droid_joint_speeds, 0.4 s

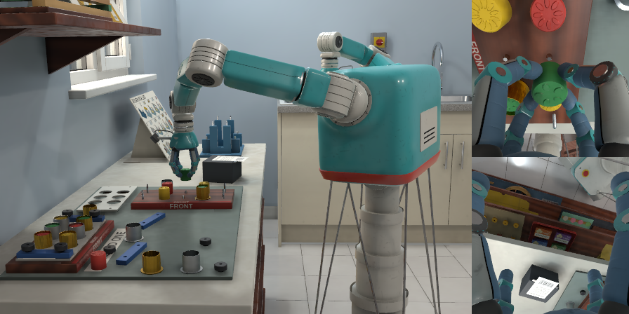R joints 81 81 -42 138 120 -101 -9, 281 -265 257, 0 0 -100, 0 100 0, 126, tips 0 -73 123, 72 0 123, 0 72 123, -72 0 123. L joints 102 57 -110 90 -70 64 28, 516 271 93, 0 0 -100, 96 -27 0, 26, tips 0 18 122, 20 0 122, 0 -21 122, -20 0 122. Torso joints 398. Base. Camera -459 1517 457, 53 -83 -20, -85 -53 -2

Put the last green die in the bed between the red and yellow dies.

[0.00, 0.00, 0.00, 0.00, 0.00, 0.00, 0.00, 0.00, 0.000, 0.000, 0.000, 0.000, 0.000, 0.000, 0.000, 0.000, 0.000, 0.000, 0.000, 0.000, -0.12, -0.06, -0.03, -0.03, -0.08, -0.12, 0.02, 0.91, 0.000, 0.000, 0.000, 0.000, 0.000, 0.000, 0.000, 0.000, 0.000, 0.000, 0.000, 0.000, 0.000, 0.000, 0.000, 0.000]
